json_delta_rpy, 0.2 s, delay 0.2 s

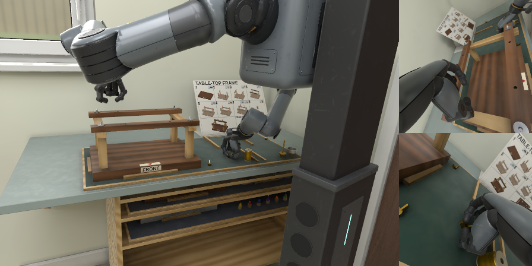R 345 -75 10, 6 -2 -100, 96 -26 7, 3, tips 17 30 107, 25 56 109, 6 44 68, -13 40 60. L 518 341 238, -1 1 -100, -36 93 1, 14, tips 17 -25 108, 26 -67 109, 6 -44 75, -13 -40 67. Base. Camera -419 670 432, 76 -58 -29, -60 -80 4

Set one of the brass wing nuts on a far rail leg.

{"right": {"position": {"x": 0.6, "y": 0.5, "z": 13.4}, "grip": 0.00, "thumb": {"thumb_x": -0.5, "thumb_y": -0.9, "thumb_z": 0.1}, "index": {"index_x": -0.1, "index_y": 1.4, "index_z": 0.6}, "middle": {"middle_x": 0.0, "middle_y": 0.1, "middle_z": 1.5}, "ring": {"ring_x": -0.1, "ring_y": 0.1, "ring_z": 1.6}}}
